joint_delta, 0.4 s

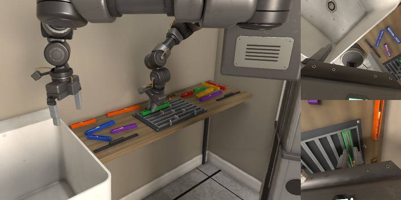R joints 64 34 -110 95 -59 -45 -88, 482 -304 40, 30 -22 -93, 78 -50 37, 18. L joints 92 15 -112 71 -70 9 147, 608 177 225, 0 0 -100, 0 -100 0, 110. Torso joints 845. Base. Camera 100 782 597, 31 -86 -41, -94 -33 -2

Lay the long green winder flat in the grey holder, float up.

R493501499487517509486492 B500500500
